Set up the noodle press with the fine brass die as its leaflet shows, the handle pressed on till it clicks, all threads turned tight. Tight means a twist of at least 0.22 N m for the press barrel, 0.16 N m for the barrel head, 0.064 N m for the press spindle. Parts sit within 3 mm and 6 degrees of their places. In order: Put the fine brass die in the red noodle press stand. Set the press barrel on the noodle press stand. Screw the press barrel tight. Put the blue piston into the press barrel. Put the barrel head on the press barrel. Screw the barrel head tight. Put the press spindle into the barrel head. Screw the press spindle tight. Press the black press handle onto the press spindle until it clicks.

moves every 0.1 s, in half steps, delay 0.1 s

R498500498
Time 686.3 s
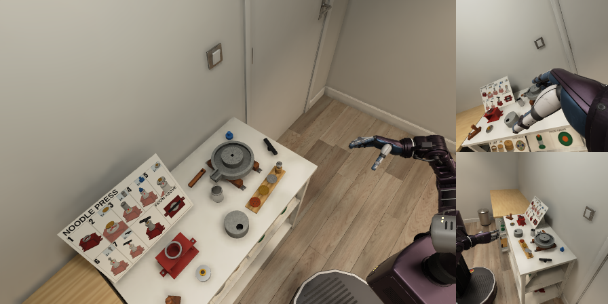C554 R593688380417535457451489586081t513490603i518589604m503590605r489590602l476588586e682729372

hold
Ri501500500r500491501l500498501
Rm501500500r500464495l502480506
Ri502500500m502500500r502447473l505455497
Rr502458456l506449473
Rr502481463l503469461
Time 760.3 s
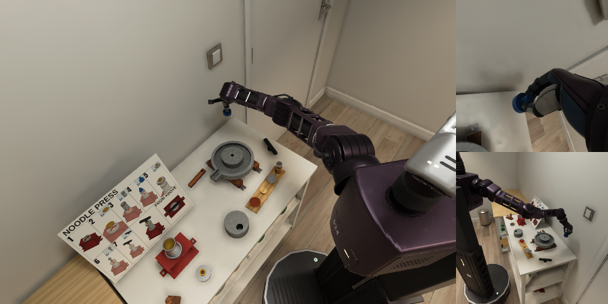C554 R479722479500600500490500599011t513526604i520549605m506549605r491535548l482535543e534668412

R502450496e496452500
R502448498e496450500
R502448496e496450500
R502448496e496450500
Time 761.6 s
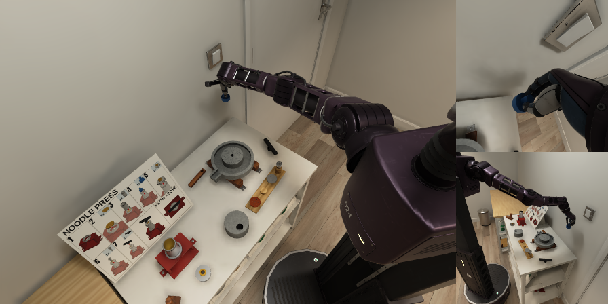C554 R479701479500600500490500599011t512526604i520549605m506549605r492536547l482536543e533644412

R466510447500472500500
R445520415500452500500
R431526394500440500500
R426530379500432502500
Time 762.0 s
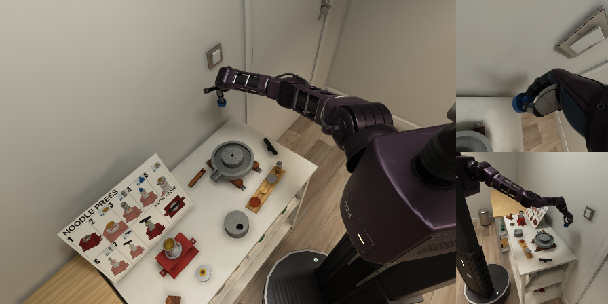C554 R473703470500600500473500596011t512526604i520549605m506549605r492536547l482536543e536647411

R426530373500430502500
R434530370498428500500
R441530367498428500500
R451530362498428500500
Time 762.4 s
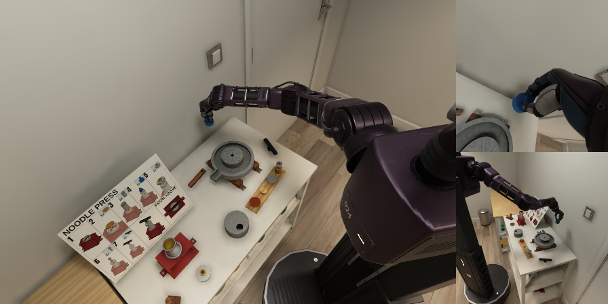C554 R459709447500600501434500575011t512526604i520549605m506549605r492536547l482536543e538652409

R458528358498430502500
R468526357500428502500
R474526355500428502500
R482526354498428500500
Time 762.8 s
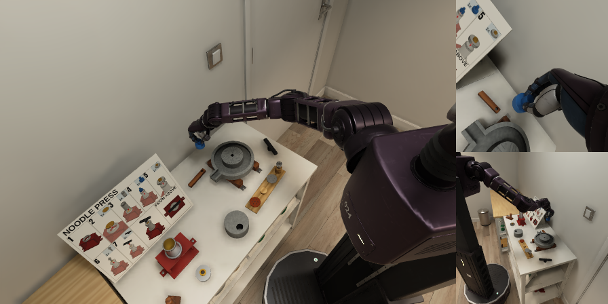C554 R451715421500600500407500537011t512526604i520549605m506549605r492536547l482536543e538656406

R488524355498430500500
R492522355498430500500
R496520353500430500500
R500516352500430500500
